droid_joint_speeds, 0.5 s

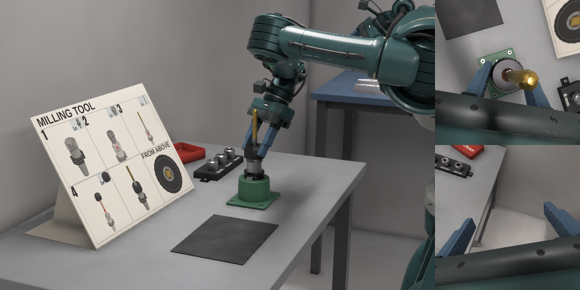R joints -27 50 69 131 -101 89 -26, 334 -478 294, 74 3 -67, 34 -88 34, 110. L joints 99 0 -113 90 -98 93 147, 450 22 132, 28 43 -86, 84 -55 0, 49. Torso joints 469. Base. Camera -40 1544 599, 35 -90 -28, -93 -36 0

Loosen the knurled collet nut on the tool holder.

[0.00, 0.00, 0.00, 0.00, 0.00, 0.00, 0.00, 0.00, -0.07, -0.08, 0.05, -0.29, 0.20, 0.16, 0.33, 0.38, 0.000, 0.000, 0.000, 0.000]
